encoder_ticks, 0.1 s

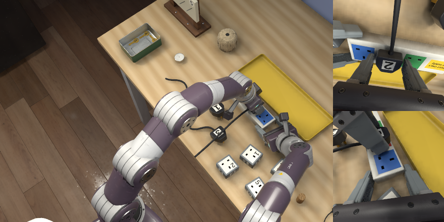R joints -23 72 11 36 -118 -47 -99, 617 206 23, 15 77 -62, 99 -15 6, 64. L joints 11 41 12 76 5 31 -12, 614 287 57, 34 2 -94, -6 100 0, 60. Torso joints 601. Camera 151 -188 1293, 14 45 -88, 85 -51 -12
1786,2865,2169,2455,710,1512,919,64,2174,2517,2186,2909,2105,2401,1917,60,601

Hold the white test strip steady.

1784,2870,2167,2454,702,1518,926,60,2171,2497,2180,2916,2095,2414,1933,66,601
